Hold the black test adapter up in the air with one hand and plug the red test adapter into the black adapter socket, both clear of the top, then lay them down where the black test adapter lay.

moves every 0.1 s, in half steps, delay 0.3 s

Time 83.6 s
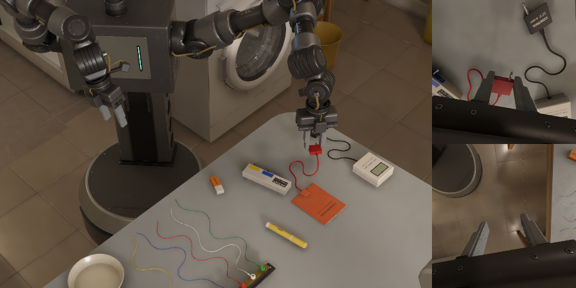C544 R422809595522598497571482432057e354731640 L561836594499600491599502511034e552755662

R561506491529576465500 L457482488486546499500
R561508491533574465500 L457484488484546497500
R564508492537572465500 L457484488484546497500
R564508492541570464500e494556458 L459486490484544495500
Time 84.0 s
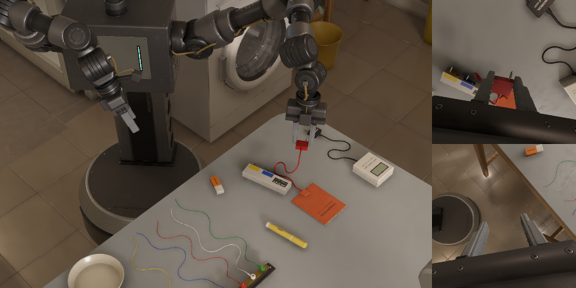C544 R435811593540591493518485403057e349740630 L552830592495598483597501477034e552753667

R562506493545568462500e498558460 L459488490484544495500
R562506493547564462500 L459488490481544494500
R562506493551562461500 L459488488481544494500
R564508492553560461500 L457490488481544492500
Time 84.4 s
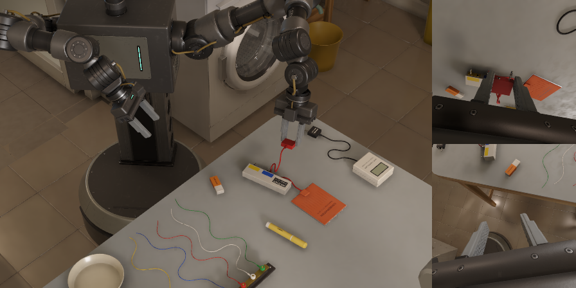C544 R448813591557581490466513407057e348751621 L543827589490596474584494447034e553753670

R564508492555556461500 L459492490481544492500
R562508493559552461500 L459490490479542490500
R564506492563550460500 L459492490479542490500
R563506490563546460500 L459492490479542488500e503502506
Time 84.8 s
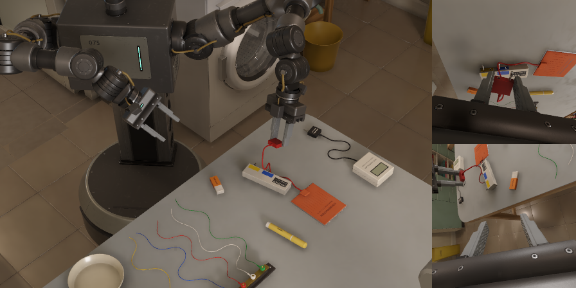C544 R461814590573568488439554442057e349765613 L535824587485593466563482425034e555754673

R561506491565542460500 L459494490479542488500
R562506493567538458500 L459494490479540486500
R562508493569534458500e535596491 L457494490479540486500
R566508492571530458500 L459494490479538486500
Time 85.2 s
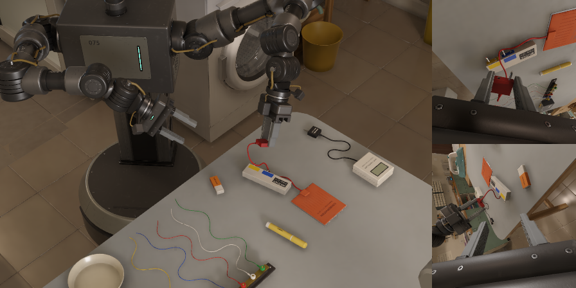C544 R474816588584552486447585495057e354782607 L526823585481589458536466413034e556755675

R565506490573526459500 L463494493481532488500
R566506492573524459500 L471496494485522491500
R556506493559518467500 L484498497492512495500
R542506494542510474500
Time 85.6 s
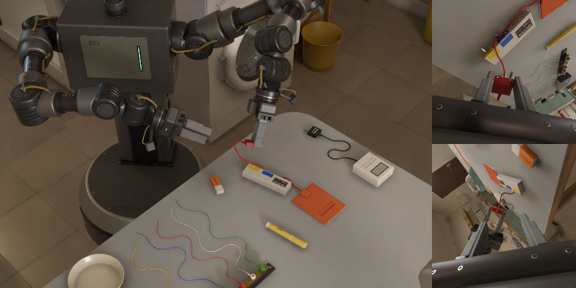C544 R489817586594531484482582555057e364808605 L517822582476583450503449414034e557757675

R524502496523506486500
hold
hold
hold
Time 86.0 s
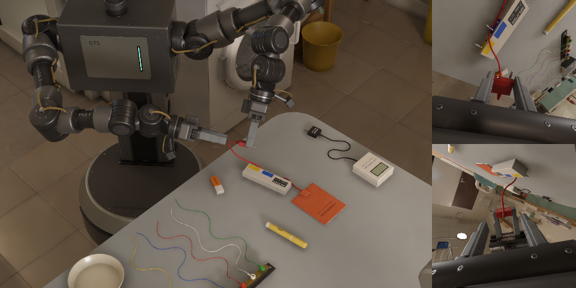C544 R499818584597518483503558581057e371820608 L514821582475581447494445417034e557757675

hold
R514504495
R529508491500498498500
R539510493
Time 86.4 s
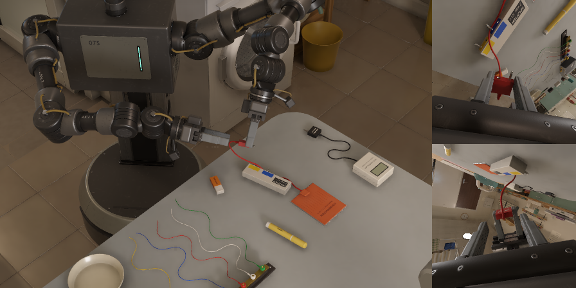C544 R500819584597517483505555583057e372821608 L514821582475581447495445417034e557757675

R539510493
R530506495
R520502496
R510502497
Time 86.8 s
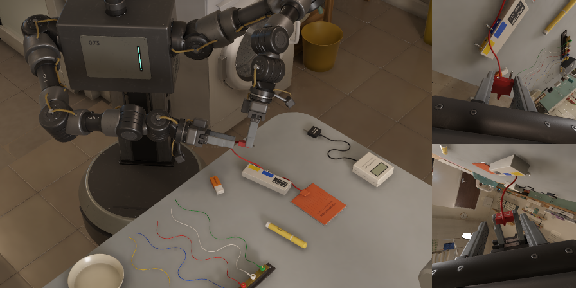C544 R505820583597516484505555584057e377821610 L514821582475581447495445417034e557757675

R506500499
hold
hold
R498500500500500500460
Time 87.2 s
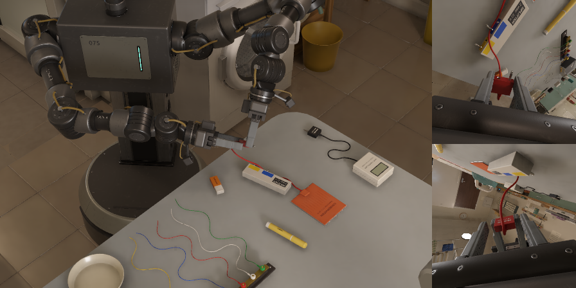C544 R510821582597516484505555583057e383820612 L514821582475581447495445417034e557757675

R498500500500500500460
R500500500500500500460
R500500500500500500463
hold
hold
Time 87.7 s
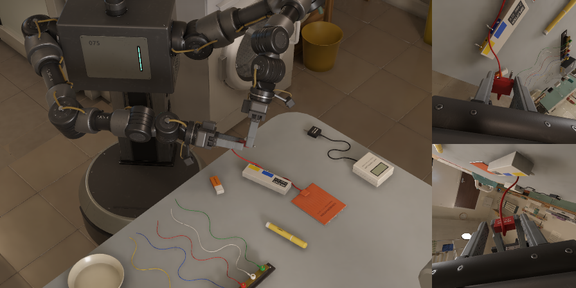C544 R510821582597516484505555583046e383820612 L514821582475581447495445417034e557757675

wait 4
L500500502500500500524
hold
hold
L498500500
hold
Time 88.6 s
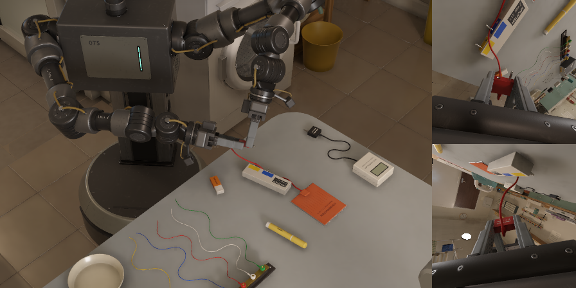C544 R510821582597516484505555583034e383820612 L514821582475581447495444417034e557757675

hold
L500494502
L503488508
L516478521502502500500
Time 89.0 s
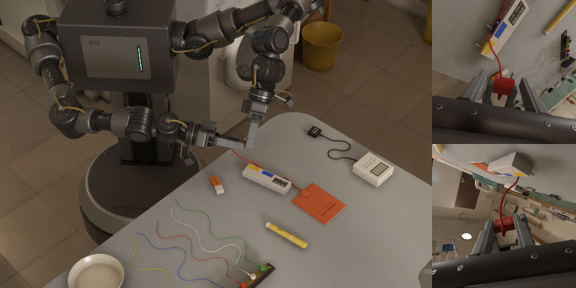C544 R510821582597516484505555583034e383820612 L514821582475581447495445417058e557757675

L536466543504504496500
R496498502492498501500 L562470561509510489500
R490498505480496502500 L587490571518516480500
R488500505464494505500 L599512574526522476500
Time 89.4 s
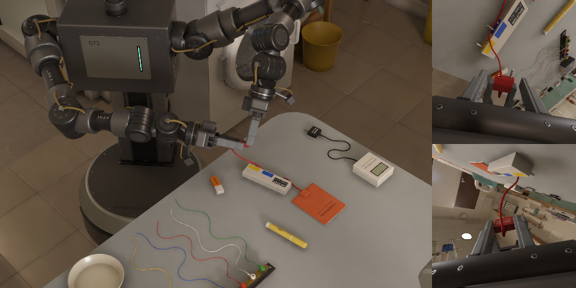C544 R510821582597516484505555583034e383820612 L516818584475582448494445417058e558757681

R488504505448492507500 L605524573530528471500
R493504507438490507500e485472489 L605532573532530473500
R495504507434490508500 L605538573534530473500
R497504506432490508500 L605542571534532475500
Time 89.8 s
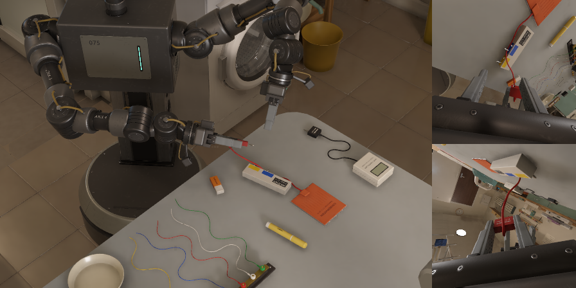C544 R509821583598515484501569572034e380819610 L533817599481590462477458412058e555753689

R499506506432490508500 L602550567534532477500
R499506506434490508500 L585554559530528481500
R501506506435490510500 L560552541523520488500
R499506506434490508500 L532538523513510493500e498498472
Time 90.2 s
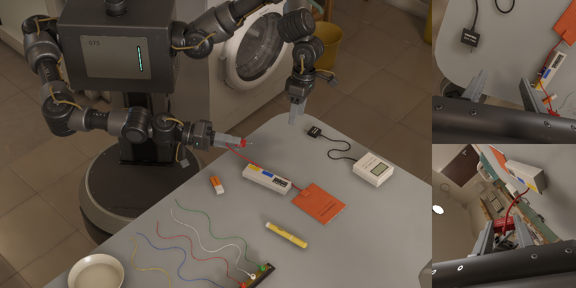C544 R508822584598513484494592538034e378814609 L552824612490598483455481413058e551747686

R501506506434492508500 L513518509506504495500
R499504506434492508500
R501504508434492508500
R501504506434492506500e506472503
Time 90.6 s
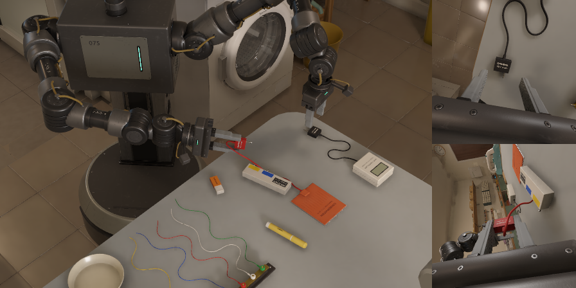C544 R508824585598511486486598485034e378808609 L566835621498600501441500419058e549745679

R503506506434492506500
R503506506434492508500
R503506508434492508500
R501506506432494506500
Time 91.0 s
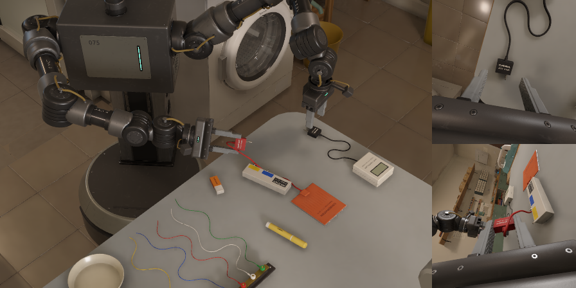C544 R508825586599510486484579441034e379803609 L566835621499600501441500419058e549745678

R501506506434494506500e506502501
R503506506440494505500e502512500
R502504504454496504500e500512500
R500502502470498503500
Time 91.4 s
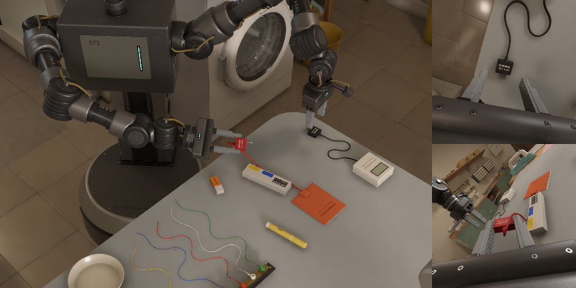C544 R508826588599508487485548414034e381800610 L566835621499600501441500419058e549745678

R500502502486500501500e498506500
R500498500
hold
hold
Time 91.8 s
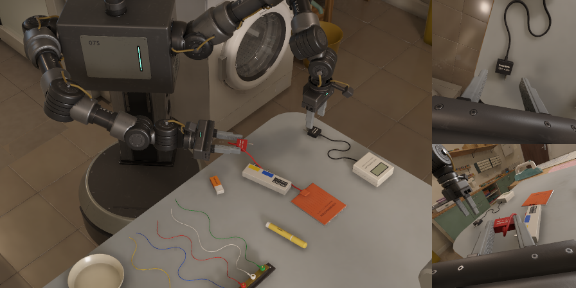C544 R509827588599507487486516402034e382802610 L566835621499600501441500419058e549745678

hold
L500518502
L498538502
L498550502
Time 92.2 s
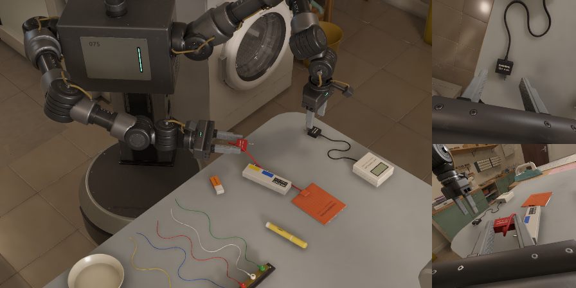C544 R509827588599507487486514402034e382802610 L566835621499600501441500419058e548745679

L498550502
L498538500
L498524500
L500512500
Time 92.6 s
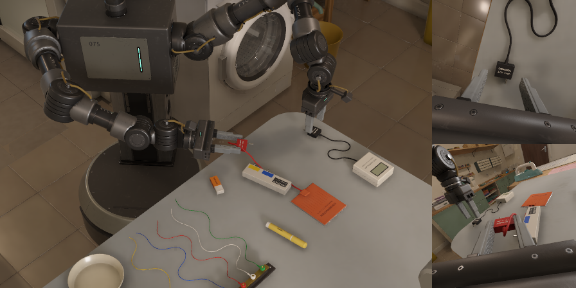C544 R509827588599507487486514402034e382802610 L566841621499600501441500419058e551749678

L500506502
L500502500
hold
L498500500500498500460
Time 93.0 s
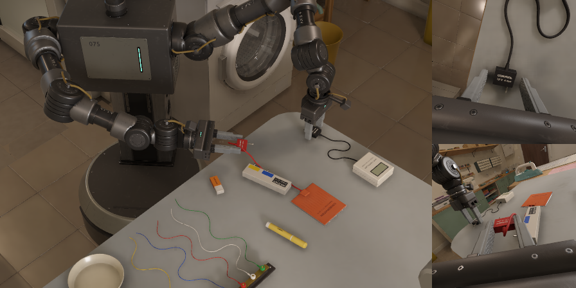C544 R509827588599507487486514402034e382802610 L565847621499600501441500419058e553752677

L498500500500498500460
L500498500500500500460
L500498500500500500468
hold
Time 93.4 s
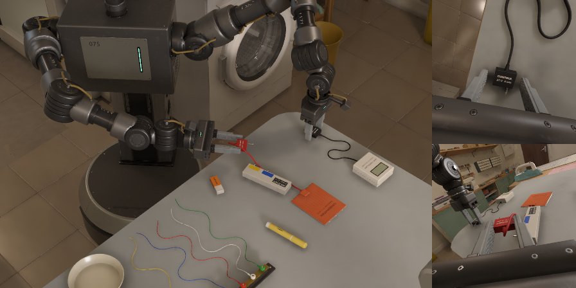C544 R509827588599507487486514402034e382802610 L565847621499600501442500419056e554752677

hold
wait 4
R498498500 L500490500
R496498500 L498478498
R494498503 L487450491500498500500
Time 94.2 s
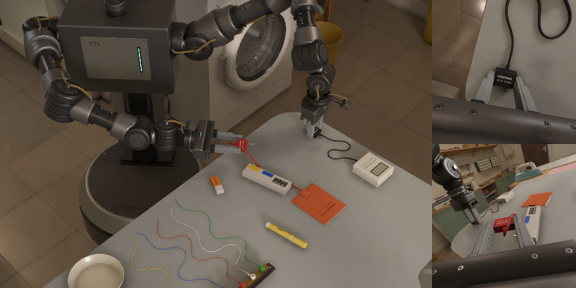C544 R509827588599507487486514402034e382802610 L565847621499600501442500419034e554752677

R492496503500498500500 L472424478502494502500
R492496503 L450416460504486502500
R492496501 L433426444508478503500
L420446433510472503500
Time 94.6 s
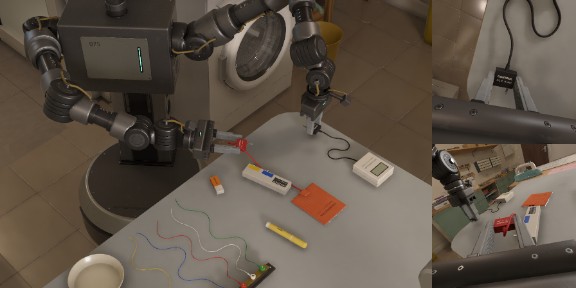C544 R508827589599507488487514402034e381802610 L563838619498600501443500418034e550747677

L413462429510468503500e465490423
R502502500 L409476428510466503500
R504502500 L407490428510466505500
R506502499 L405504428510468503500
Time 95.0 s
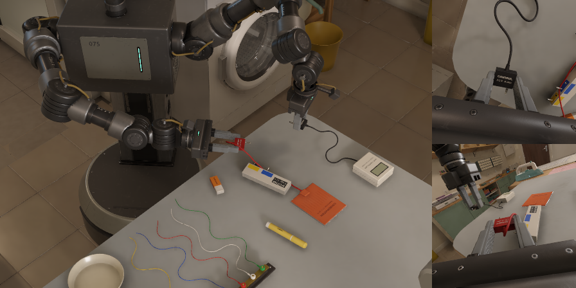C544 R507826589599507488487514402034e380801610 L550827608496600507457504410034e542741667

R504502498 L408514432510470501500
L425522450506478501500
R502500502 L447528471502488502500e497524462
L473520490500496502500e509520483
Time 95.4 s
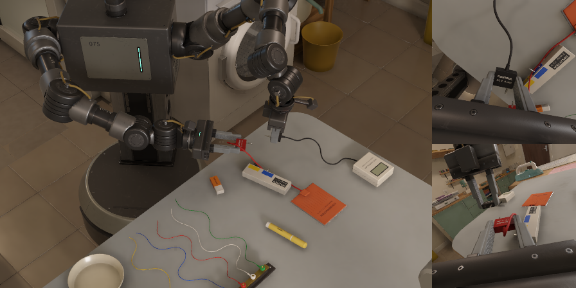C544 R508827588599507488487514402034e381802610 L531825593493599513479512403034e534741650

hold
hold
hold
hold
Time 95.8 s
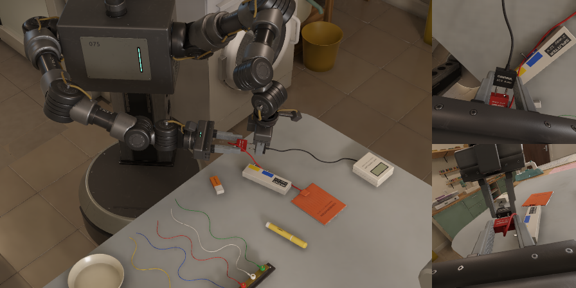C544 R509827589599507488487514402034e381802610 L521830587491598515487514402034e531745640

R500500500
R502500500498500500500
R506500499 L500500498500498500500
R508498499
L498498500
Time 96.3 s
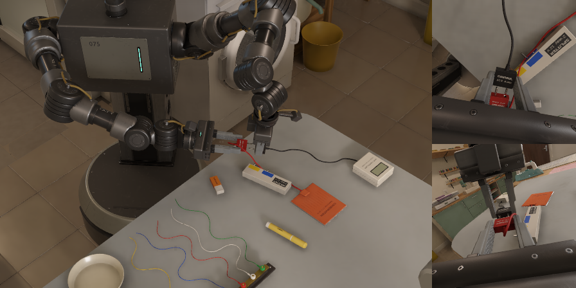C544 R509827588599507488487514402034e381802610 L521830587491598515487514402034e531745640

R502500500 L496498500
R502500500 L492498501
L492498501
R504500500 L490498501
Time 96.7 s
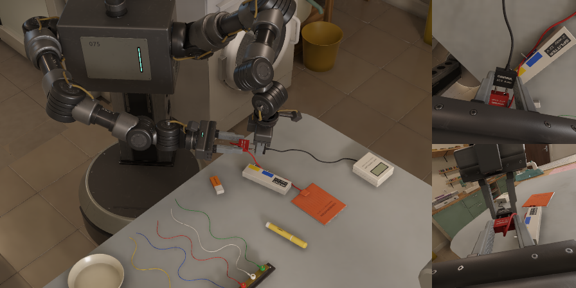C544 R510827588599507488487513402034e383802611 L521830587490598515487514402034e531745640

R506500499 L488498503
R508500499 L486496503
R508500499e508512501 L486496501
R508500499e504520500 L486498501
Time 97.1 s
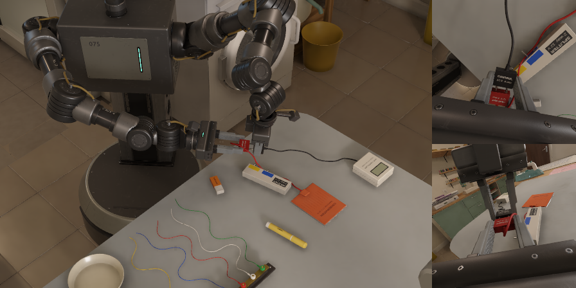C544 R511827588599507488487513402034e383803611 L520830587491598515487514402034e530745640

R508502499e506520499 L484498501
R510502499e508518501 L482496504
R514500501e510514503 L482496504
Re508516503 L484498503
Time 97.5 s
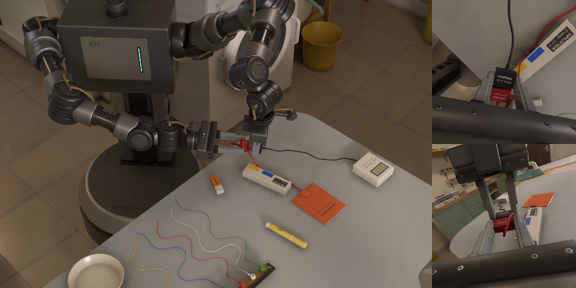C544 R511827588599507488488513402034e383805611 L519830587492599515488514402034e530745640

R514502499 L482496504
L480496504
L484496503
R514500501500502500500 L488498503
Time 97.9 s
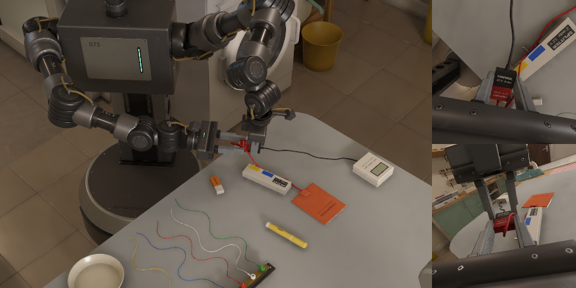C544 R511827588599507488488513402034e382808610 L518830587493599515488514402034e530745640

R512500501 L494498503
R508500501 L498498500
R504500502 L502500500
R500500502 L506500499
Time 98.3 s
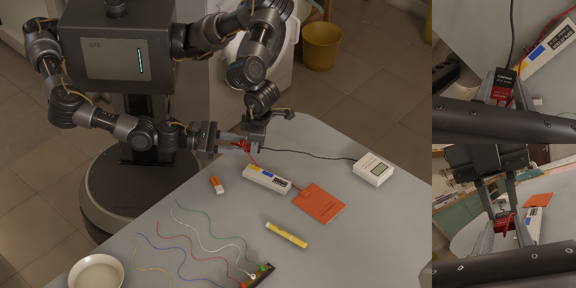C544 R511827588599507488487513402034e382808610 L518829587493599515488514402034e529745640

R498500500
hold
hold
hold
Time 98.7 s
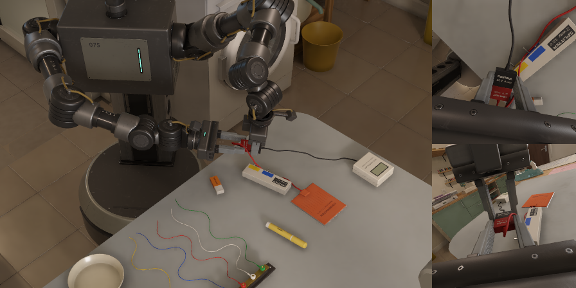C544 R512827588599507487487513402034e383808611 L518830587491598515487514402034e530745640

R498500500500500498524 L500498500
hold
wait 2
R496498500
R482496504
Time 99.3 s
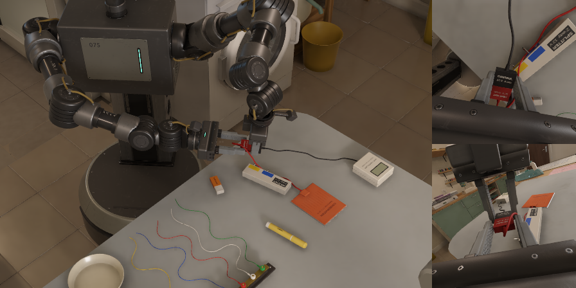C544 R512827588599507488487513402046e383808611 L518829587491598515487514402034e530745640

R466494507 L500500502
R445488511 L513498515500496500500
R431482518 L535498529498492498500
R428474524 L566500540498480496500
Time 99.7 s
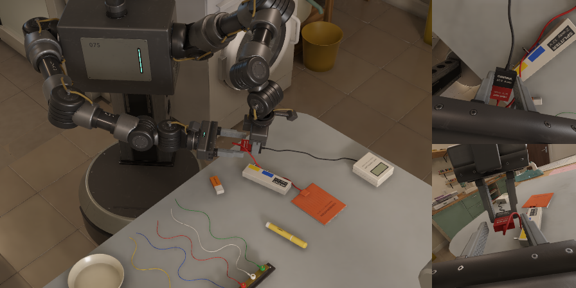C544 R511827588599507488487513402058e381808610 L519829587490598515487514402034e530745641

R434468530 L590502542495466492500
R450468524 L602506539493456491500
R466474519 L607512535493452489500e545508554
R483486512 L607516531493450489500e540510549
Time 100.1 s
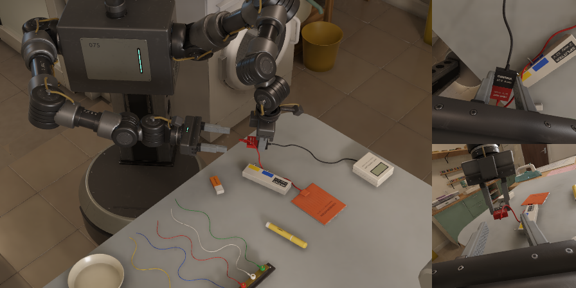C544 R498824592599506487486513402058e368803606 L525829592491599513494513401034e535746646

R492494505 L607520529491450489500e536512547
L603528535491452491500e535522551
L594534542493458493500e537528553
L571544556495472494500e543538560
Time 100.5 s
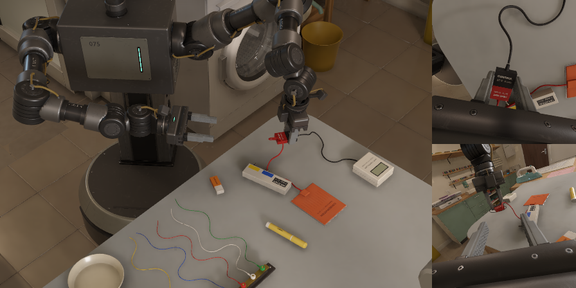C544 R490819596599506487487513402058e359798605 L550832600494600505532506406034e547750660

L546552566498484496500e544542566
L515548561e535536559
L492534547500498500500e522524544
L486518527
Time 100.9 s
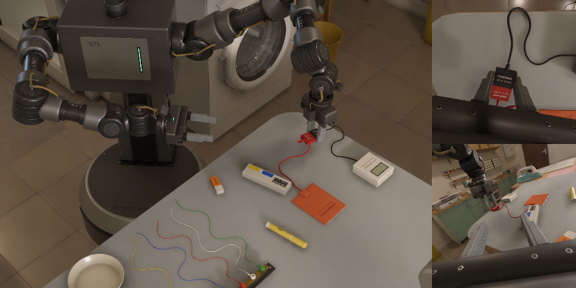C544 R490819596599506488487513402058e359798605 L566839608498600499554501416034e554755669

L491510513
L496504504
hold
hold
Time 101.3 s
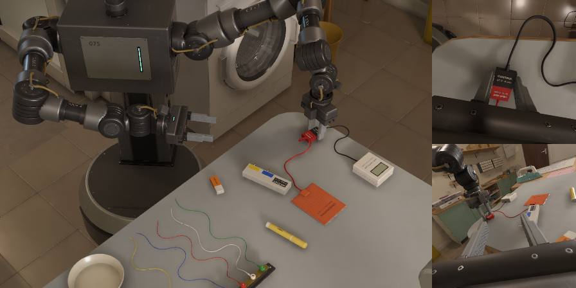C544 R490819596599506488487513402058e359798605 L566847619498600499556500417034e559761679

hold
hold
L500500502500500500521
hold
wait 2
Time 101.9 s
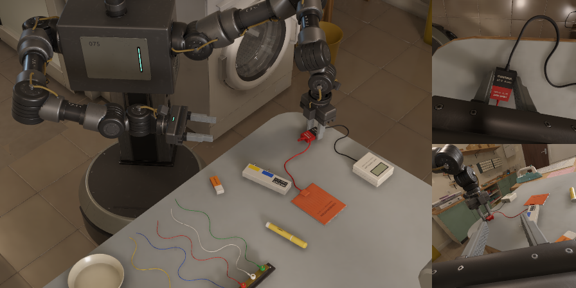C544 R490819596599506488487513402058e359798605 L566847619498600499556500417034e559761679

hold
hold
hold
hold
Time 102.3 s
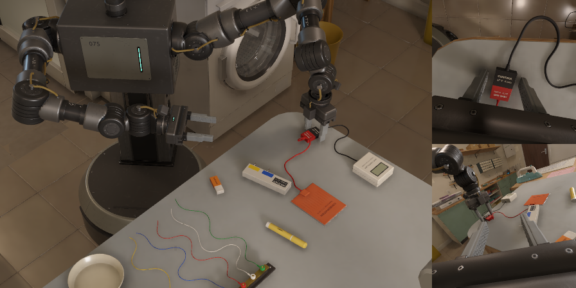C544 R490819596599506488487513402058e360798605 L566847619498600499556500417055e559761679

L498498500
L498490498
L498478496
L497448484e471456489
L491420467500504500500e449430472
L482412435498518496500
L474426410495534494500
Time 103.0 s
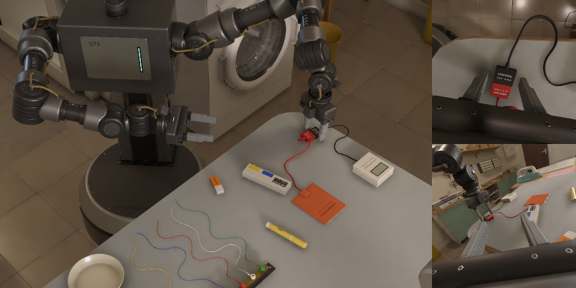C544 R490819596599506488487513402058e360798605 L566845619498600499556500417055e558760679

L473454396495554492500
L472472390495568490500
L473488394495574488500
L471496398495576486500e463502425
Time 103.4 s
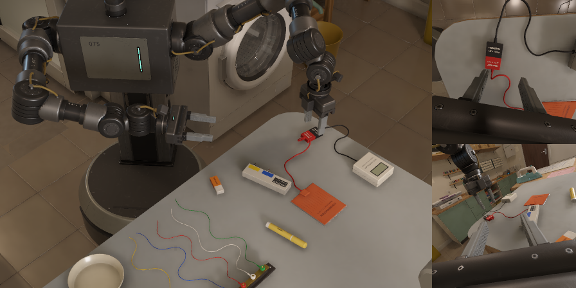C544 R490818596599506487487513402058e359798605 L563829607500600498546498411055e548747669

L474506404495576484500e478518432
L478512408497576484500e482526435
L480520409498576482500e480530435
L478526414498574482500e480534437
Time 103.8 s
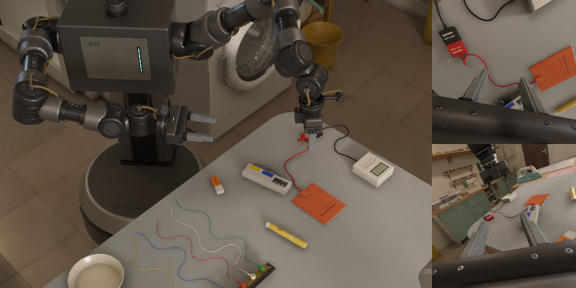C544 R490819596599506487487513402058e359798605 L556826582507600493489494401055e536745648

L482532431499560486500e488532451
L490532455499542490500e493526466
L498520478499522494500e499514484
hold
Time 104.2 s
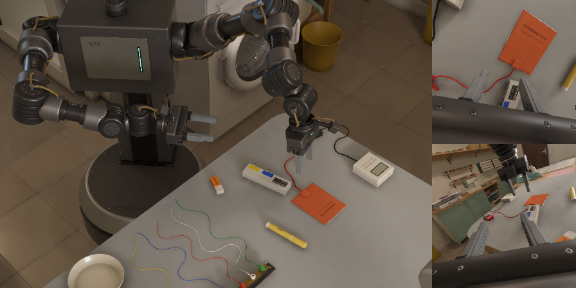C544 R490819596599506487487513402058e360798605 L552830566512599488445497417055e532749637

L500498500
hold
L500502500500500500485
L504518498
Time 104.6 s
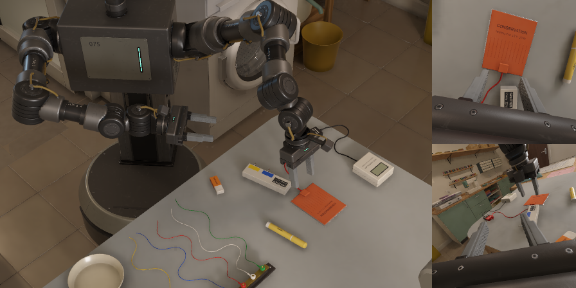C544 R490819596599506488487513402058e359798605 L551834560515598486429500429055e531753632

L506536497
L508546495
L507546493
L505536493
